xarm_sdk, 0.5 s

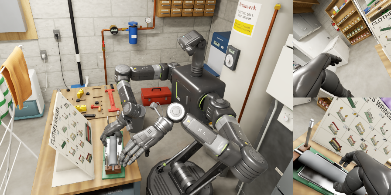R 514 36 73, 1 2 -100, 96 -27 0, 54, tips 15 12 125, 24 81 126, 6 81 125, -10 41 60, -22 40 55. L 496 331 272, 34 7 -94, -92 -18 -34, 96, tips 15 12 123, 21 -106 124, 4 -106 125, -13 -107 122, -28 -104 102. Base. Camera 682 844 881, -34 -77 -54, -92 38 3
right.set_servo_cartesian([513.8, 36.3, 72.5, 179.8, -1.3, 74.6])
right.set_gripper_position(479)
right.move_thumb(14.8, 11.9, 124.7)
right.move_index(24.4, 81.2, 125.8)
right.move_middle(5.9, 80.8, 125.4)
right.move_ring(-9.8, 41.1, 60.1)
right.move_little(-21.9, 39.7, 55.1)
left.set_servo_cartesian([495.8, 330.9, 272.0, -159.9, 0.0, -78.8])
left.set_gripper_position(850)
left.move_thumb(15.1, 12.0, 123.1)
left.move_index(21.1, -105.7, 124.2)
left.move_middle(4.0, -106.2, 125.3)
left.move_ring(-12.5, -106.9, 121.5)
left.move_little(-28.1, -104.4, 102.2)
base.move(0.0, 0.0, 0.0)

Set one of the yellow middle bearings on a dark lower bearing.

right.set_servo_cartesian([529.1, -24.1, 130.7, 179.9, -4.8, 75.4])
right.set_gripper_position(486)
right.move_thumb(14.9, 11.9, 124.7)
right.move_index(23.4, 81.2, 125.8)
right.move_ring(-9.7, 41.1, 65.6)
right.move_little(-21.5, 39.8, 58.8)
left.set_servo_cartesian([495.9, 330.6, 272.2, -159.8, 0.1, -78.8])
base.move(0.0, -0.1, 0.0)
